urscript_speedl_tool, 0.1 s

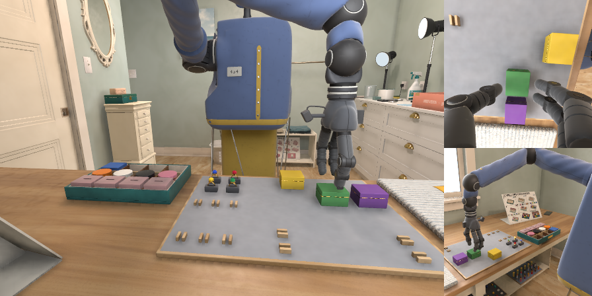R 267 215 549, 0 100 0, 13 0 99, 61, tips 0 -42 176, 15 42 178, -15 41 178. Base. Camera 1059, -1 26 97, 100 2 0

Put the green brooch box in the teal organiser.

speedl(in_tool([0.007, -0.003, 0.077, 0.00, 0.00, -0.03]), a=5)
rq_move(152)
set_thumb([0.000, 0.000, 0.000])
set_index([0.000, 0.000, 0.000])
set_middle([0.000, 0.000, 0.000])
set_base([0.000, 0.000, 0.00])
